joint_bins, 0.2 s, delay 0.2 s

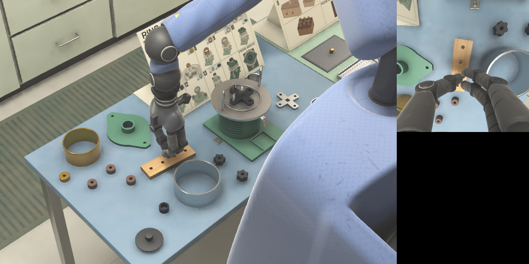R joints 92 21 -120 101 -61 -4 -18, 707 -53 78, 0 0 -100, -99 -11 0, 0, tips 0 -12 176, 15 9 178, -15 6 176. Torso joints 826. Base. Camera -312 582 1360, 57 -41 -71, -58 -82 1

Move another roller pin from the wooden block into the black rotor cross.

141 144 121 146 129 130 72 0 128 128 128 128 128 128 128 128 128 127 128 128 128
